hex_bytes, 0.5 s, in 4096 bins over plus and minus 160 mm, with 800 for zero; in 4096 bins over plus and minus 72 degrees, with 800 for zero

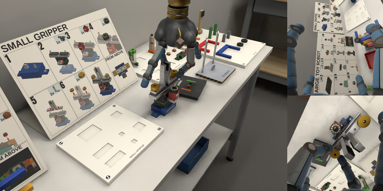R 94 411 719, 0 100 0, -68 0 73, 25, tips 0 -23 180, 132 0 168, 0 22 180, -132 0 168. L -342 201 161, 9 50 86, 96 19 -21, 195, tips 0 110 179, 110 0 179, 0 -110 179, -110 0 179. Camera 1387, -1 58 81, 100 1 0

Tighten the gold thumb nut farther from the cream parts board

8067FA7F8802803238E3D80081D7F88B780077D8007DD7F1749800770800800800800800800000800800800800800800800800800800800800
